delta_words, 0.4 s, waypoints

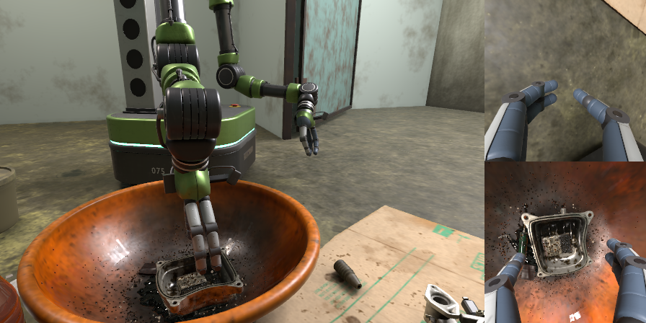R -79 287 447, 8 98 -17, 35 -19 -92, 124, tips 0 -71 145, 12 70 147, -12 69 146. L 242 273 1025, 11 92 -38, -55 -26 -79, 24, tips 0 21 146, 12 -20 146, -12 -20 146. Camera 388, 0 29 96, 100 1 0

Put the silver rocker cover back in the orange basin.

R left 1 up 57 away 2 tipnear 12 tipright 3 open 1t500500500i500500500m500500500 L right 0t500500500i500500500m500500500
